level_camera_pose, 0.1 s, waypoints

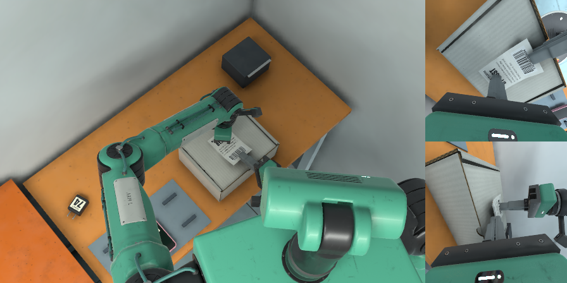R 149 1529 649, -64 31 70, -21 -95 22, 0. L 85 1532 715, 1 100 1, -6 1 -100, 0. Base. Camera 1629, 3 91 42, 100 -4 0
R537882412436531570479405522000 L521883429501600501494501400000 B500500500

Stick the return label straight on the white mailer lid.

R537882412436531570479405522013 L521884429500600500494500400000
